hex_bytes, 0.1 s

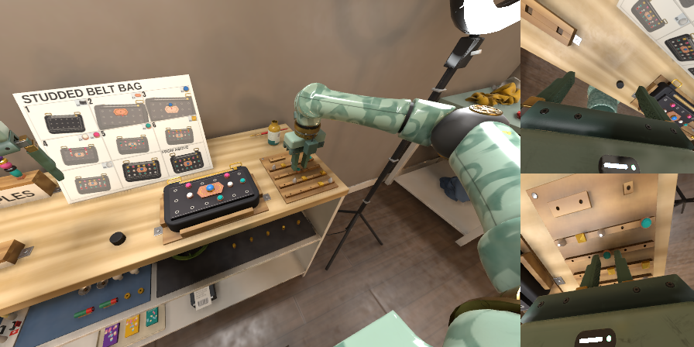R 127 400 451, 0 100 0, 93 0 36, 25. L -455 261 227, 0 100 0, 74 0 67, 110. Base. Camera 1282, 0 70 72, 100 0 0

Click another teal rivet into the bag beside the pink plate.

80180083B800800800C4B800800800800800800000800800800
